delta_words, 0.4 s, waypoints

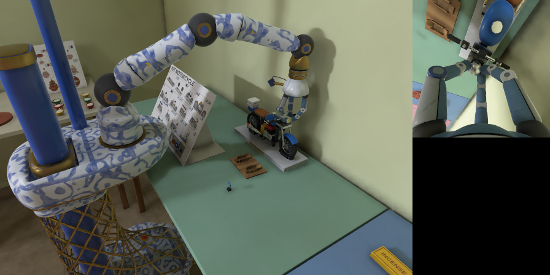R 299 495 892, -1 100 -5, 91 3 42, 14, tips 0 -30 147, 7 3 146, -7 4 147. Base. Camera 674, -2 54 84, 100 3 0

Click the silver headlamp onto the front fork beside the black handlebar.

R down 6 close 14t500510497i497495497m505493497 B500500500
